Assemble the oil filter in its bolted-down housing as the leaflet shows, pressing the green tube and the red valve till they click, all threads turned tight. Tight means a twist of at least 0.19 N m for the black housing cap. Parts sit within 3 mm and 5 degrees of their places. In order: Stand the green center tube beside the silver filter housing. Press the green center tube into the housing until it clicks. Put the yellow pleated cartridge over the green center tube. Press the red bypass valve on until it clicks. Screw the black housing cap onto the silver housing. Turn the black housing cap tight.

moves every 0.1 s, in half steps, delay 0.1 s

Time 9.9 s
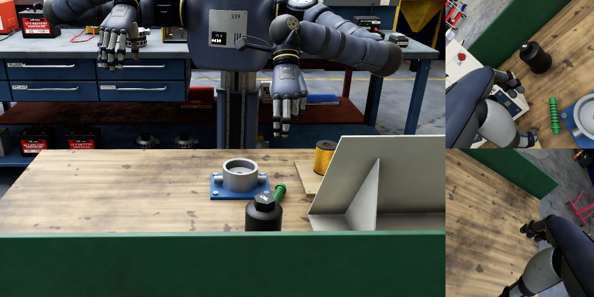C526 R440571512500600500480500402096t515488623i521606624m504606625r487607622l472604602e379550575 L534597467504600499497501600060t515491624i524416625m506415625r490460566l479461560e602571520

L486512450502464494500
L486524453502464494500
L487536457502464494500
L490548469502464494500e447512485
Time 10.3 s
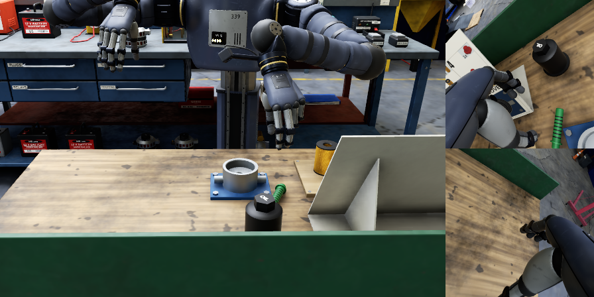C526 R440571512500600500480500402096t515488623i521606624m504606625r487607622l472604602e379550575 L531600458507600503473499596060t515491624i524416625m506415625r490460566l479461560e592572515

L495556482504464496500e455514490
L498558490501464496500
L500556497501466496500
L500552500504466496500
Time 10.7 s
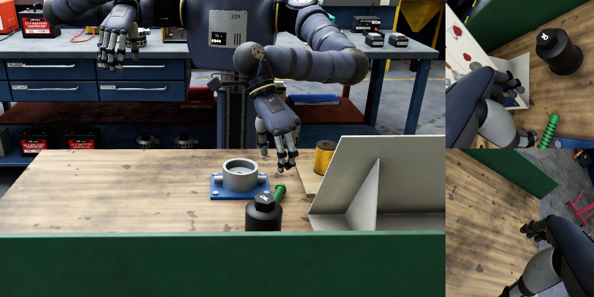C526 R440571512500600500480500402096t515488623i521606624m504606625r487607622l472604602e379550575 L530611453509599508448498586060t515491624i524416625m506415625r490460566l479461560e581575512

L500548500504464496500
L499542499502464494500
L499536499502464494500
L500530500504464496500
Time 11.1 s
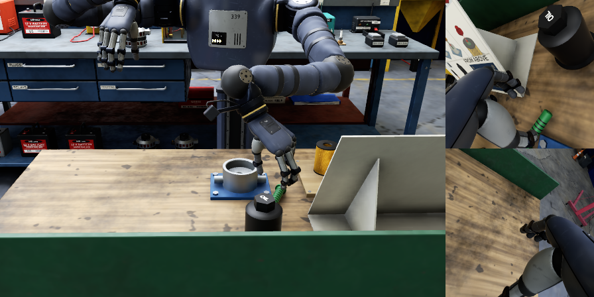C526 R440571512500600500480500402096t515488623i521606624m504606625r487607622l472604602e379550575 L530622453510599513428498569060t515491624i524416625m506415625r490460566l479461560e572579512

L501524499503466497500
L501518499503466497500
L500514500502470494500e460488497
L500510500501482496500e476488497
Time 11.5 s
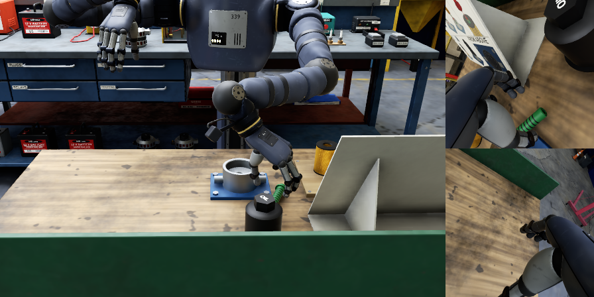C526 R440571512500600500480500402096t515488623i521606624m504606625r487607622l472604602e379550575 L530627453508598518412499548060t515491624i524416625m506415625r490460566l479461560e563581512

L500508500e491496498
hold
hold
hold
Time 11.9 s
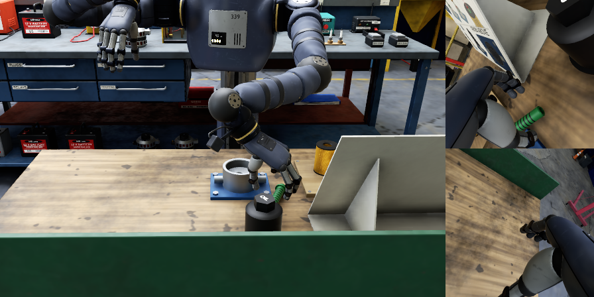C526 R440571512500600500480500402096t515488623i521606624m504606625r487607622l472604602e379550575 L530629453509598519409500541060t515491624i524416625m506415625r490460566l479461560e559579511

hold
L501512501
L504526504500498500500
L506532508
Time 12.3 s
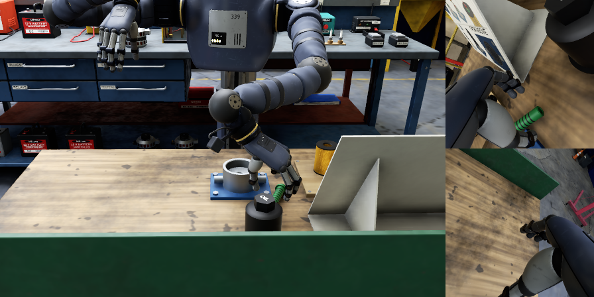C526 R440571512500600500480500402096t515488623i521606624m504606625r487607622l472604602e379550575 L530632453509598519408500540060t515491624i524416625m506415625r490460566l479461560e560581512

L505532507500498500500
L503530505
L502524504
L502516504
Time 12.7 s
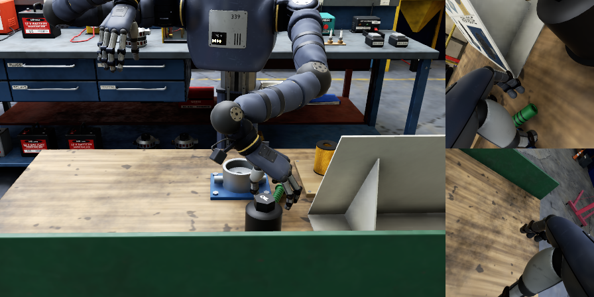C526 R440571512500600500480500402096t515488623i521606624m504606625r487607622l472604602e379550575 L531637454509598519408500539060t515491624i524416625m506415625r490460566l479461560e560583513

L502510504
hold
hold
hold
Lt500491500i500508500m500508500
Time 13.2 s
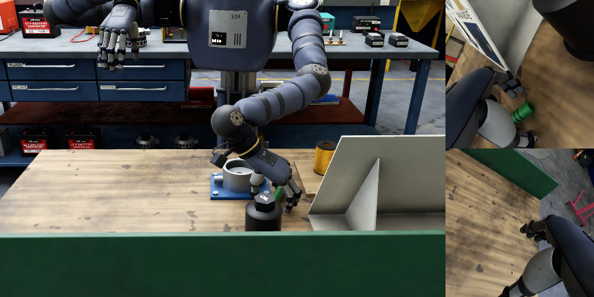C526 R440571512500600500480500402096t515488623i521606624m504606625r487607622l472604602e379550575 L531639455509598519408500539060t515491624i524416625m506415625r490460566l479461560e560585513

Lt500488500i500512500m500512500
Lt500488500i500512500m500512500
L500500500t500490500i500512500m500512500
Lt500491500i500512500m500512500
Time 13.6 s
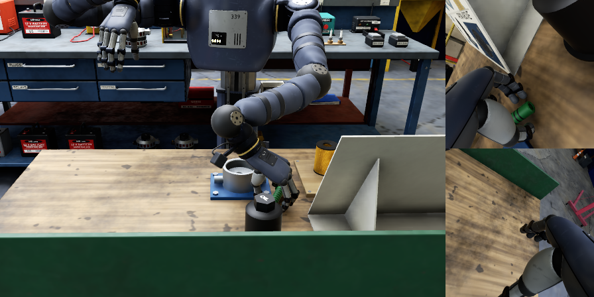C526 R440571512500600500480500402096t515488623i521606624m504606625r487607622l472604602e379550575 L531639455509598519408500539032t515477624i524430626m506430625r490460566l479461560e560585513

Lt500491500i500513500m500512500
Lt500490500i500506500m500506500
Lt500494500i500503500m500503500
Lt501492497i499505498m500505497r500500499l500500499
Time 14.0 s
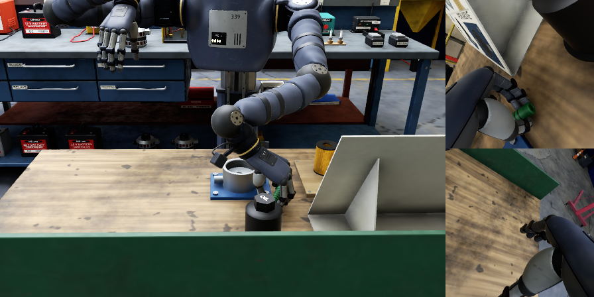C526 R440571512500600500480500402096t515488623i521606624m504606625r487607622l472604602e379550575 L531639455509598519408500539016t515471625i524440626m506439626r490460566l479461560e560585513

Lt502482493i498510496m499510495r500500497l501500497
Lt503474489i497514494m499514493
Lm499512494r500500497l501500497
Lt503473490i497514495m499514494r500500497
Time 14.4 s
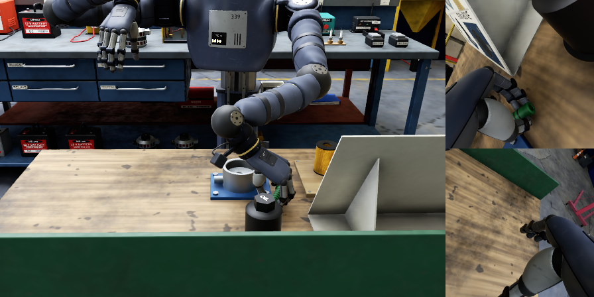C526 R440571512500600500480500402096t515488623i521606624m504606625r487607622l472604602e379550575 L531639455509598519408500539014t515469624i524441625m506440625r490460563l479461557e560585513

Lr500500497l500500498
Lr500500497l500500498
hold
Li498515494r500499497l500499498
hold
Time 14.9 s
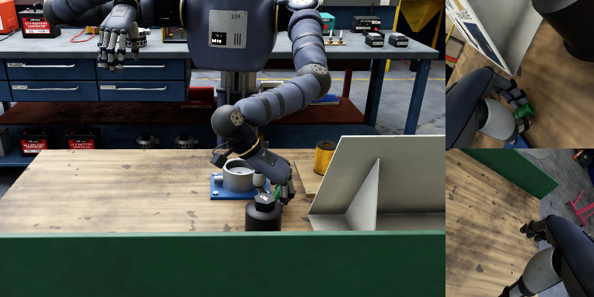C526 R440571512500600500480500402096t515488623i521606624m504606625r487607622l472604602e379550575 L531639455509598519408500539014t515469624i523441625m505440625r490460560l479461554e560585513

hold
Lr500499498l500499498
hold
hold
Lr499498499l500499499
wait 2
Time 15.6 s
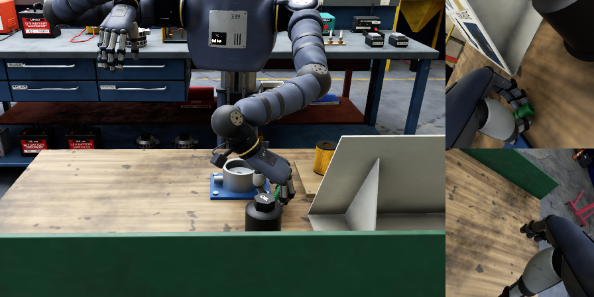C526 R440571512500600500480500402096t515488623i521606624m504606625r487607622l472604602e379550575 L531639455509598519408500539013t515469624i524441625m505440625r490457556l478458551e560585513

L500496500
L500494500499498501500
L500492500496498502500
L501492501488500505500
L502490504477500511500
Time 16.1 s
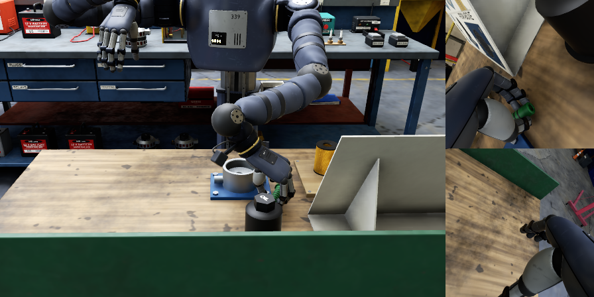C526 R440571512500600500480500402096t515488623i521606624m504606625r487607622l472604602e379550575 L531638455508598517408500539013t515469624i524441625m505440625r490457555l478458550e562585513

L505488507470500513500
L505486507467500513500
L503482505467500513500
L502478504468500515500e552508514
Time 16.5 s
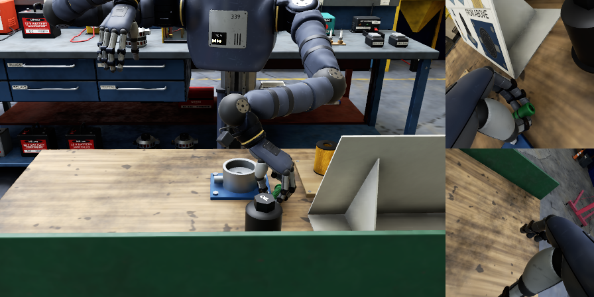C526 R441571512500600500480500402096t515488623i521606624m504606625r487607622l472604602e379550575 L531635455498600494408500539013t515469624i524441625m505440625r490457555l478458550e575589516

L503478505467500516500e549506514
L503476505465500515500e546508517
L502474507467500513500e542508516
L502470504467500513500
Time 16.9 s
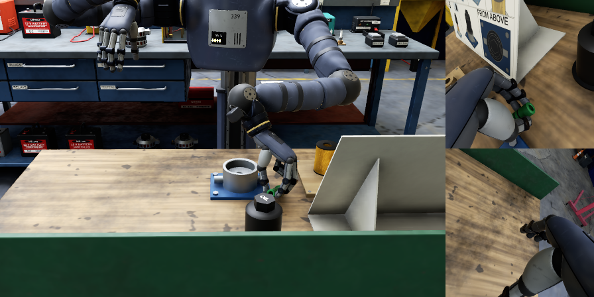C526 R440571512500600500480500402096t515488623i521606624m504606625r487607622l472604602e379550575 L531631455489595473408500539013t515469624i524441625m505440625r490457555l478458550e583590519

L503472503468500515500
L506470502468500515500
L508472499467500513500
L512478495465500515500
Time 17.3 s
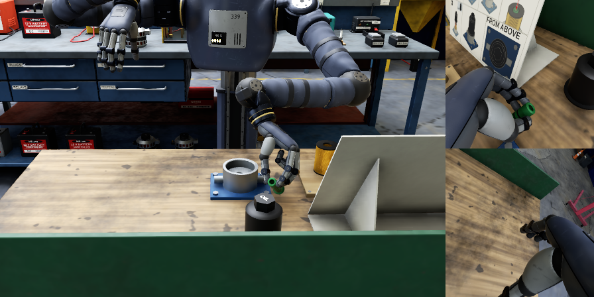C526 R440571512500600500480500402096t515488623i521606624m504606625r487607622l472604602e379550575 L532624455479584450408500539013t515469624i524441625m505440625r490457555l478458550e590592522

L516484488465500515500
L519492485467500513500e532504521
L519500485467500513500e530504521
L519504485465500515500e526516525
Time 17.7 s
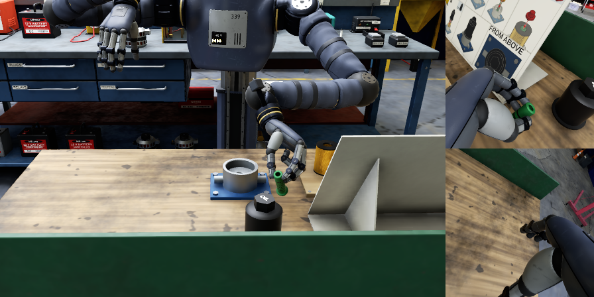C526 R440571512500600500480500402096t515488623i521606624m504606625r487607622l472604602e379550575 L535620451471564429408500539013t515469624i524441625m505440625r490457555l478458550e599594528

L516508488465500515500e519532533
L514508491465500515500e511540539
L512508492467500513500e505542539
L509510492467500513500e498544538
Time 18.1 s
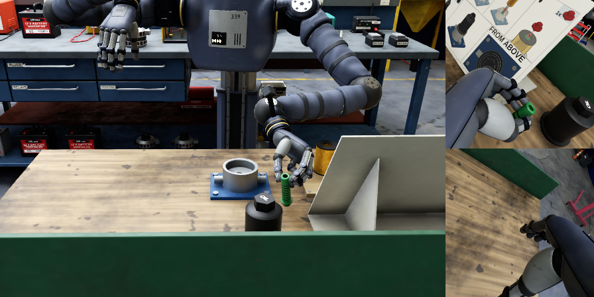C526 R440571512500600500480500402096t515488623i521606624m504606625r487607622l472604602e379550575 L538620448465541416408500539013t515469624i524441625m505440625r490457555l478458550e602601535

L505512497468500515500e491550543
L501512499470500513500e478564555
L503510500478500510500e471564557
L504508501e480542538
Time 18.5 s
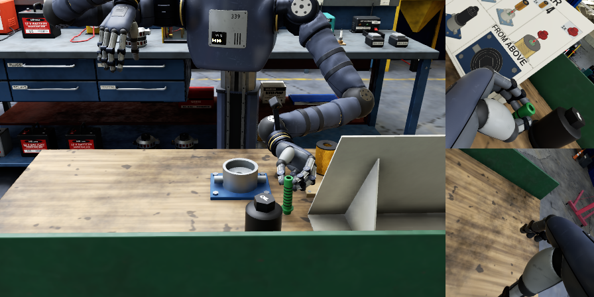C526 R440571512500600500480500402096t515488623i521606624m504606625r487607622l472604602e379550575 L539622447461518410408500539013t515469624i524441625m505440625r490457555l478458550e598613546

Le490518518
L500502500
hold
Lt502473489m500513494
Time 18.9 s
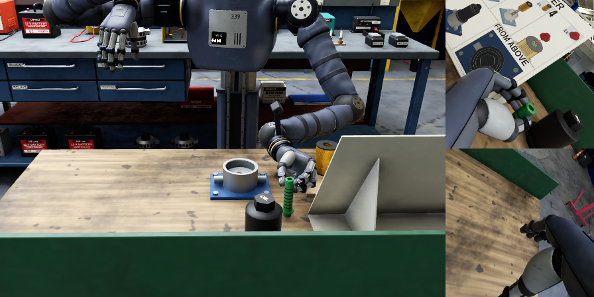C526 R440571512500600500480500402096t515488623i521606624m504606625r487607622l472604602e379550575 L539622447461515409408500539013t515469624i524441625m505440625r490457555l478458550e597616548

hold
L500500500
L500506500
L500510500
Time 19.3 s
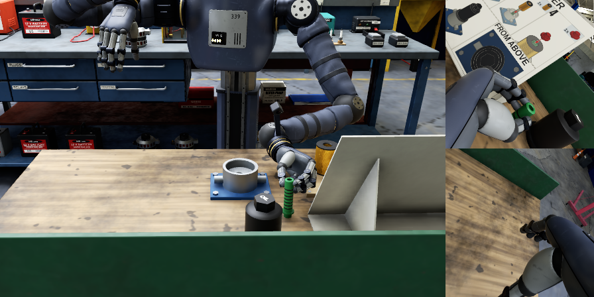C526 R440571512500600500480500402096t515488623i521606624m504606625r487607622l472604602e379550575 L539623447461515409408500539013t514469624i524441625m506440625r490457555l478458550e597616548

L499512501
L499514501
L500500500500500500500
hold
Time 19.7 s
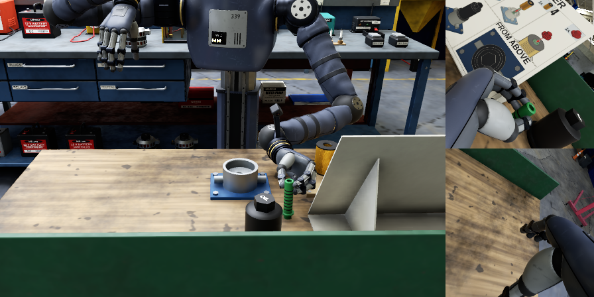C526 R440571513500600500480500402096t515488623i521606624m504606625r487607622l472604602e379550575 L539623447461515409408500539013t515469624i524441625m506440625r490457555l478458550e596616549

hold
hold
hold
hold
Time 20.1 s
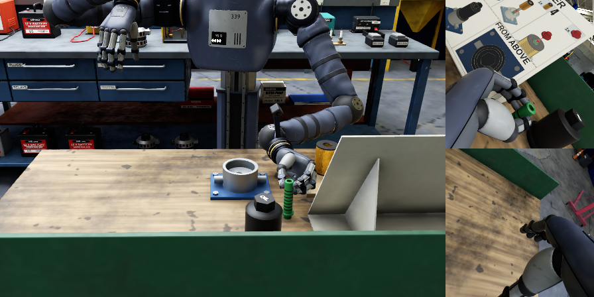C526 R440571512500600500480500402096t515488623i521606624m504606625r487607622l472604602e379550575 L539623447461515409408500539013t515469624i524441625m506440625r490457555l478458550e596616549

L500498500t502477492i497512496m500511495
L500494500t501490497i499505498m500505498e495506506
Lt500501500i500499500m499500500e493508507
Lt500502500i501498500m499498500
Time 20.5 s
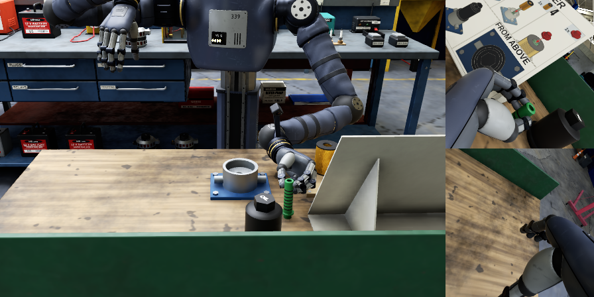C526 R440571512500600500480500402096t515488623i521606624m504606625r487607622l472604602e379550575 L539623447461515409408500539014t515470624i524441626m507440625r490457555l478458550e596617549

Lt500502500i500497500m500497500
L501500501t500503500i500496500m500496500
L507498514t500509500i500489500m500490500r500502504l501502503e504508517
L512496529t500516500i500482500m500483500l500501503e506516535
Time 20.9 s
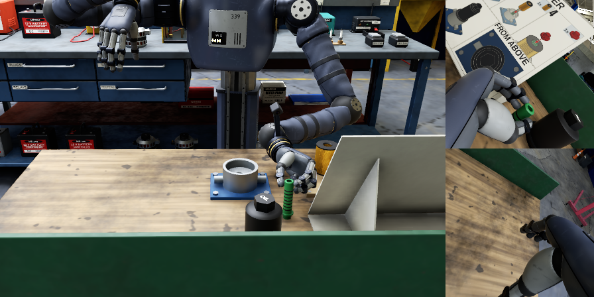C526 R440571512500600500480500402096t515488623i521606624m504606625r487607622l472604602e379550575 L539623447461515409408500539023t515474624i524436625m506436626r490457556l478458551e596618551

L515494535t500516500i500481500m500482500r500502507l501502505e505520542
L515492532r500500504l500501503e504518541
L507492519r500500504l501502503e498516530
L502492507t501501500l501501503e493512517
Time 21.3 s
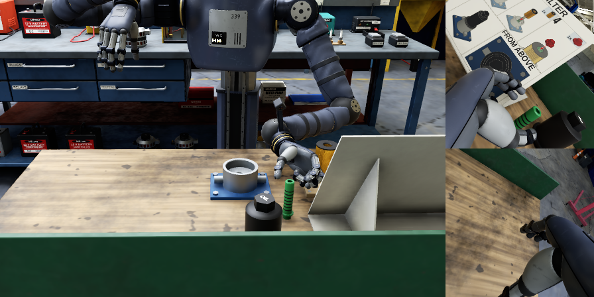C526 R440571512500600500480500402096t515488623i521606624m504606625r487607622l472604602e379550575 L542622454461515409408500539058t514490624i524417626m506417626r490459562l478460556e597621558

L500492500r500500502e489510509
L500490500501500499500r500500502e492508509
L501484499502508491500l500500501e503502508
L501482499503516484500r500501501
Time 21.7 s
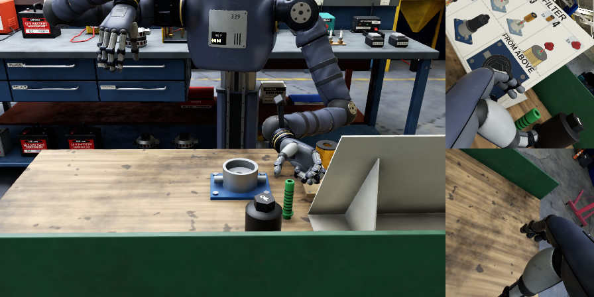C526 R440571512500600500480500402096t515488623i521606624m504606625r487607622l472604602e379550575 L542620454461516409408500539060t515491624i524416626m506416626r490459565l479461558e595623561

L504478498504520477500
L504474498504524474500l500499501
L501470499505526473500
L501466499505526473500
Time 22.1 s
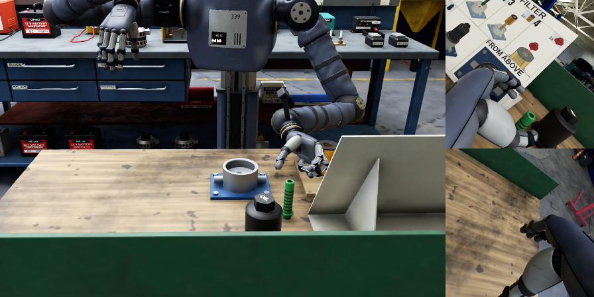C526 R440571512500600500480500402096t515488623i521606624m504606625r487607622l472604602e379550575 L542615454452525416415512552060t515491624i524416626m506416626r490460566l479461559e603618560

L501460499505526473500
L503456497505526473500e556432472
L503452497505526473500
L503450497507526471500
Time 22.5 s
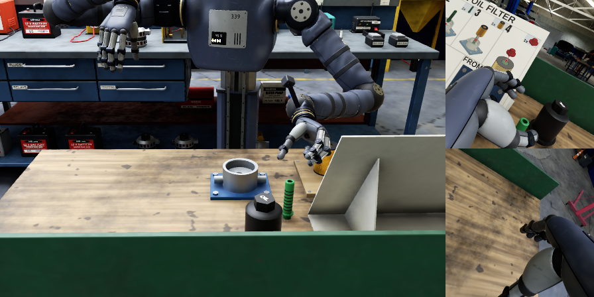C526 R440571512500600500480500402096t515488623i521606624m504606625r487607622l472604602e379550575 L542608454444539427431526567060t515491624i524416626m506416626r490460566l478461560e615607555

L501446499507526471500
L500442497505526473500
L498438496505526473500
L498438493505526473500
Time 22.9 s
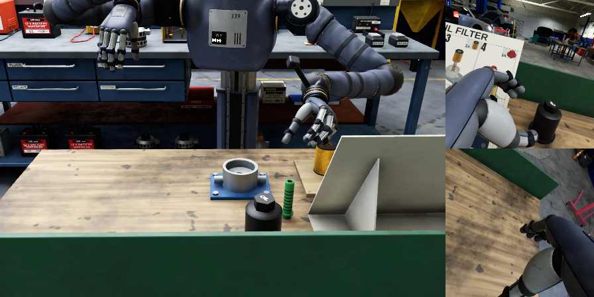C526 R440571512500600500480500402096t515488623i521606624m504606625r487607622l472604602e379550575 L542597454441554440451535580060t515491624i524416626m506416626r490460566l478461560e623591550

L495440485507526474500
L490448475508526473500
L485478465507526471500
L482510463505528473500
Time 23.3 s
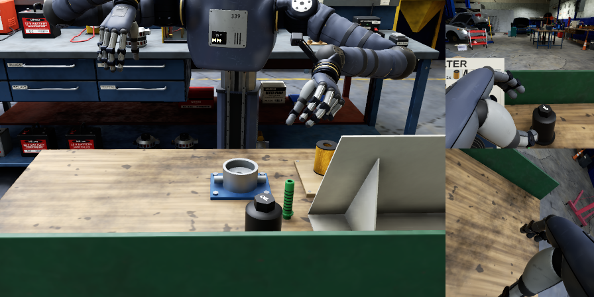C526 R440571512500600500480500402096t515488623i521606624m504606625r487607622l472604602e379550575 L541584450444570456478539590060t515491624i524416626m506416626r490460566l478461560e625576541

L487536472505526473500
L492546485505526473500
L495550493505526473500e493480483
L496548496505526473500e492484485
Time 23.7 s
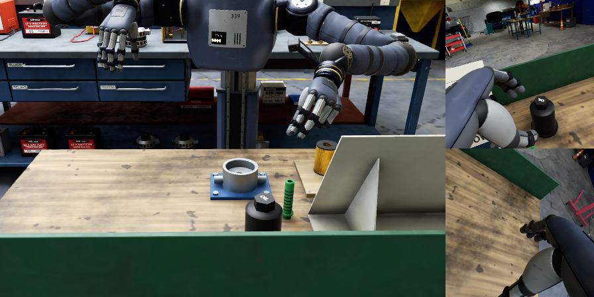C526 R440571512500600500480500402096t515488623i521606624m504606625r487607622l472604602e379550575 L538593446452583470504536593060t515491624i524416626m506416626r490460566l478461560e622573536

L497542497505526473500e489490485
L497540497505526473500e486490482
L497536497505526473500
L497532497505526473500
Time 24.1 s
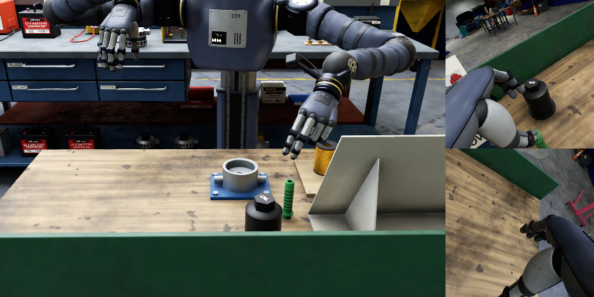C526 R440571512500600500480500402096t515488623i521606624m504606625r487607622l472604602e379550575 L538602445465592482529529591060t515491624i524416626m506416626r490460566l478461560e619571532

L496526499504526471500
L497522500504524471500
L496518499507524471500
L497516497505524473500
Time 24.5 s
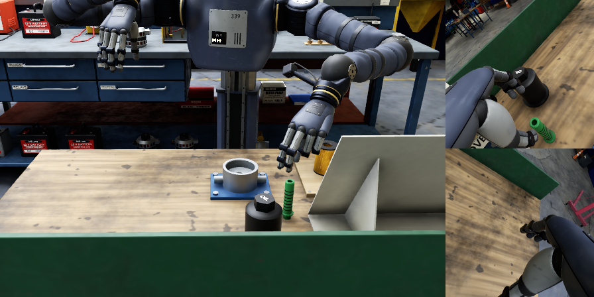C526 R440571512500600500480500402096t515488623i521606624m504606625r487607622l472604602e379550575 L538608446480597489548519586060t515491624i524416626m506416626r490460566l478461560e616570529

L496512499504522480500
L497512500503516484500
L500508500
L500506500
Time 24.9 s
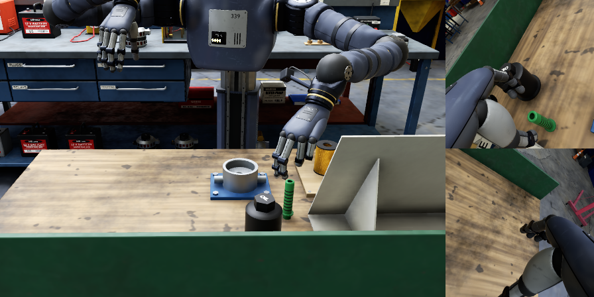C526 R440571512500600500480500402096t515488623i521606624m504606625r487607622l472604602e379550575 L538611445495600495563507577060t515491624i524416626m506416626r490460566l478461560e611568524

L501504501
hold
L500500500
hold
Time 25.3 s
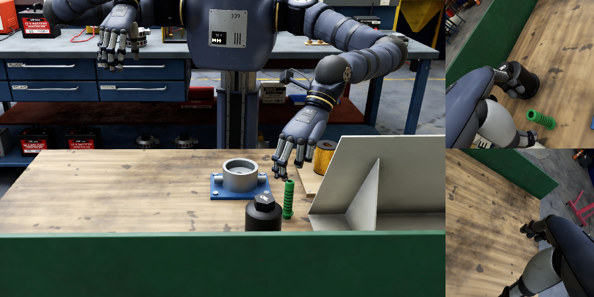C526 R440571512500600500480500402096t515488623i521606624m504606625r487607622l472604602e379550575 L538612445496600495563507577060t515491624i524416626m506416626r490460566l478461560e611569524

hold
Lt500502501i499497501m500499500r500500501
Lt500509501i499490501m500493500r500502512l501501504
Lt500516500i498487500m499485500r499493537l501499526
Lt500517498i498484498m498482500r497456553l497476546
Lt500512498m498486500r498438540l492441537
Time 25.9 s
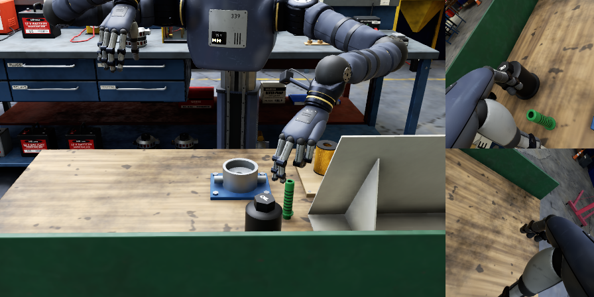C526 R440571512500600500480500402096t515488623i521606624m504606625r487607622l472604602e379550575 L538612445496600495563507577091t515506625i522400626m505401626r489450608l479458590e610569524

Lm499492499r499450515l493440513
Lr500477500l497466497
Lr500488498l500488496
L500502500t500492501i499504501m500504500r500501499l500512504
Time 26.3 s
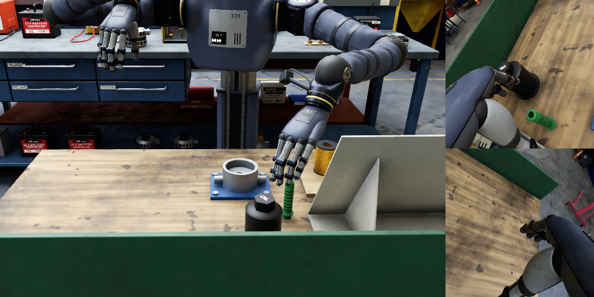C526 R440571512500600500480500402096t515488623i521606624m504606625r487607622l472604602e379550575 L538612445496600495563507577096t515512623i522395624m504393625r487398623l472399604e610569524

L500516500t500484501i499512501m500513500r500509499l501510504
L500532500t500485501i500513501m500513500r500510499l501510503
L499538499t500487500i500511500m500512500r500511500l500509500
L499538499t500487500i500510500m500512500r500512500l499507499
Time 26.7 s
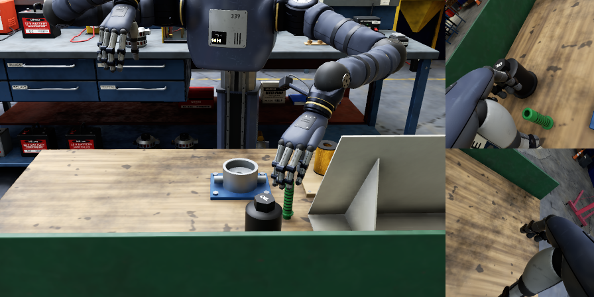C526 R440571512500600500480500402096t515488623i521606624m504606625r487607622l472604602e379550575 L538617445496600495563507577071t515495624i521409626m504408625r488408621l473416611e610571524

L500528500t500487500i500510500m500512500r500512500l499506499
L501516501t500488500i500510500m500512500r500512500l499508499
L500506500t500490500i500511500m500512500r500512500l500511500
Lt500491500i500512500m500512500r500512500l500511500
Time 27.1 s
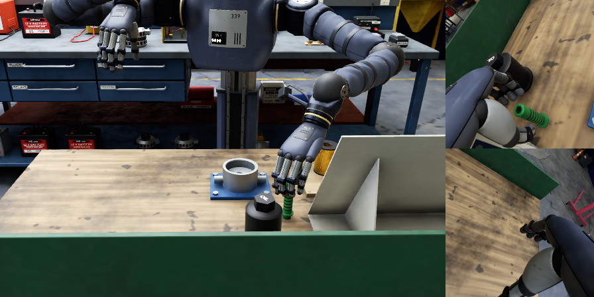C526 R440571512500600500480500402096t515488623i521606624m504606625r487607622l472604602e379550575 L538622445496600495563507577042t515480624i521423626m504424625r488425622l472428609e610573525

Lt500491500i500513500m500512500r500512500l500512500
Lt500490500i500514500m500512500r500512500l500506500
Lt500490500m500512500r500505500l501505500
Lt500496500i500508499m500505500r500506500
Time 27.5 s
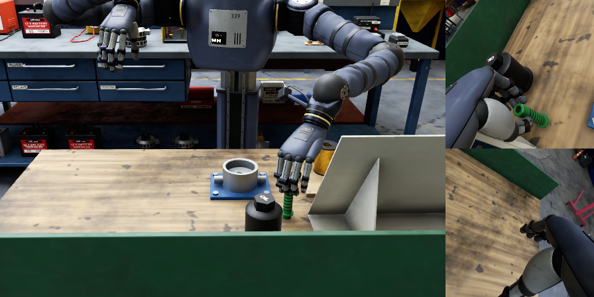C526 R440571512500600500480500402096t515488623i521606624m504606625r487607622l472604602e379550575 L538622445496600495563507577015t515469625i521438626m504439626r488439622l472439609e609573525

Lt500499499i500503499m500500499r500506500l500504500
Lt501488495i500508497m500501498r500506500
Lt502476491i499512495m500505497
Lt502478492i499512496m500505498l500501500
